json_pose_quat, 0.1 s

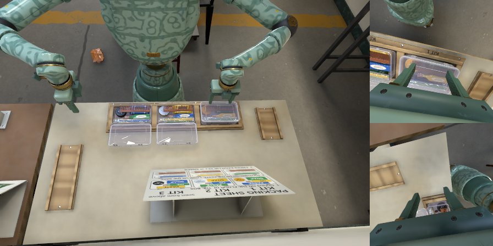R 395 -290 131, 0 0 -100, -100 0 0, 60. L 363 283 70, 0 0 -100, 0 100 0, 76. Base. Camera 871 47 883, -44 8 -89, 6 100 6
{"right": {"position": [0.395, -0.290, 0.131], "rotation": [0.002, 0.708, -0.706, 0.001], "gripper": 0.060}, "left": {"position": [0.363, 0.283, 0.070], "rotation": [0.002, -0.002, -1.000, -0.002], "gripper": 0.076}, "base": [0.000, 0.000, 0.000]}

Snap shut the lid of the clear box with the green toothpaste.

{"left": {"position": [0.379, 0.272, 0.083], "rotation": [-0.001, -0.002, -1.000, 0.029]}}
